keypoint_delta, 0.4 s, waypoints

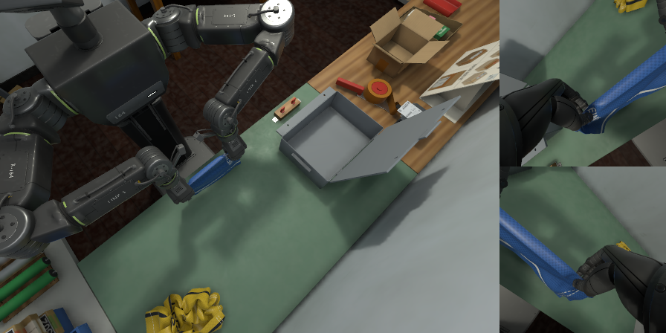R -214 742 202, -25 93 28, 63 37 -68, 1, tips 15 31 104, 18 45 105, 3 45 105, -11 41 102, -23 41 92. L -76 740 326, -25 93 27, -63 -37 68, 0, tips 15 -31 104, 18 -44 105, 3 -43 104, -10 -40 103, -23 -41 92. Base. Camera 951, 0 94 35, 100 1 0

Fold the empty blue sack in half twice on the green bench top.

R498493502496499501490496507t499507498i499495498m500498499r500499500l500500500 L498494502498498502492495509t499491497i500506498m500502499r499501499l500500500 B500500500
